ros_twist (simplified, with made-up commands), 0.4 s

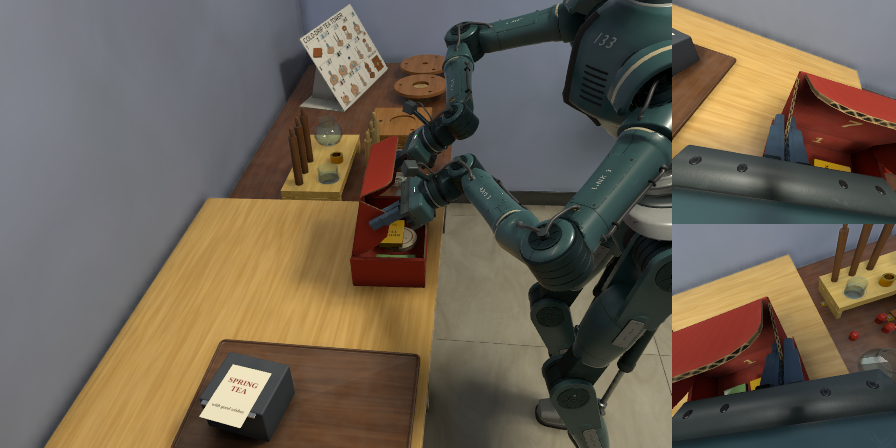R 525 -59 168, 79 -14 -60, -18 -98 -2, 3. L 534 147 165, 86 -1 -52, 1 -100 4, 2. Base. Camera 432 1156 878, 15 -81 -57, -99 -11 -10

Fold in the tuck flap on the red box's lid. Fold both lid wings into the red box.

right_twist: {linear: {x: -0.059, y: 0.005, z: -0.050}, angular: {x: -0.07, y: -0.75, z: -0.01}}
right_gripper: {position: 0.003}
left_twist: {linear: {x: -0.052, y: 0.006, z: -0.053}, angular: {x: -0.07, y: -0.76, z: 0.01}}
left_gripper: {position: 0.003}
cmd_vel: {linear: {x: 0.000, y: 0.000}, angular: {z: 0.000}}
